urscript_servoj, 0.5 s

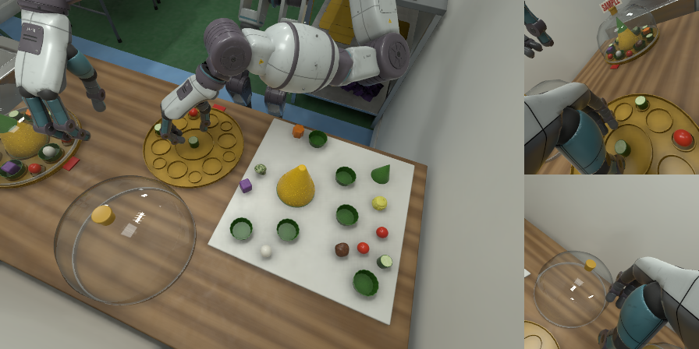R joints 89 28 -55 95 -140 88 -134, 840 -54 237, 0 0 -100, 100 9 0, 48, tips 21 24 153, 34 92 155, 9 92 154. L joints 62 33 -44 110 46 -74 9, 688 42 67, 0 0 -100, -73 68 0, 44, tips 22 -24 153, 34 -89 155, 9 -89 155. Torso joints 464. Base. Camera 1049 360 624, -47 -15 -87, -35 94 3
servoj([1.5605, 0.4865, -0.9602, 1.6667, -2.4428, 1.5315, -2.3406]) # right
rq_move(152) # right
set_thumb([0.021, 0.024, 0.153]) # right
set_index([0.034, 0.092, 0.155]) # right
set_middle([0.009, 0.092, 0.154]) # right
servoj([1.0882, 0.5774, -0.7757, 1.9220, 0.8089, -1.2967, 0.1551]) # left
rq_move(160) # left
set_thumb([0.022, -0.024, 0.153]) # left
set_index([0.034, -0.089, 0.155]) # left
set_middle([0.009, -0.089, 0.155]) # left
set_torso([0.464])
set_base([0.000, 0.000, 0.0000])

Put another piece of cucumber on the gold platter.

set_thumb([0.022, 0.024, 0.153]) # right
set_index([0.034, 0.092, 0.154]) # right
set_middle([0.009, 0.092, 0.155]) # right
servoj([1.0720, 0.5766, -0.7815, 1.9097, 0.7962, -1.2734, 0.1462]) # left
rq_move(164) # left
set_thumb([0.022, -0.027, 0.154]) # left
set_index([0.034, -0.090, 0.155]) # left
